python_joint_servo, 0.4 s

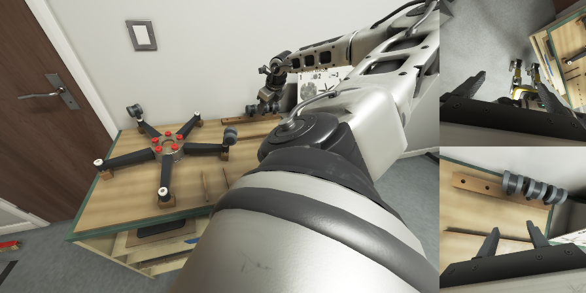R joints 49 123 -74 94 -85 53 0, 206 -703 138, 16 -34 -93, -39 -88 26, 57. L joints 169 40 -124 90 -34 115 -136, 295 234 484, 0 0 -100, 0 -100 0, 110. Torso joints 369. Base. Head -60 42. Camera 82 -72 449, 37 -64 -67, -87 -50 0
right.servo_j([0.851, 2.147, -1.284, 1.642, -1.483, 0.920, -0.001])
right.gripper.move(0.057)
left.servo_j([2.952, 0.704, -2.162, 1.563, -0.599, 2.013, -2.371])
left.gripper.move(0.110)
torso.move(0.369)
base.move(0.000, 0.000, 0.000)
head.move(-1.048, 0.732)

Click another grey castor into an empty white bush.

right.servo_j([1.087, 2.038, -1.575, 1.248, -1.251, 0.658, -0.133])
left.servo_j([2.952, 0.704, -2.162, 1.564, -0.600, 2.013, -2.371])
head.move(-1.046, 0.732)
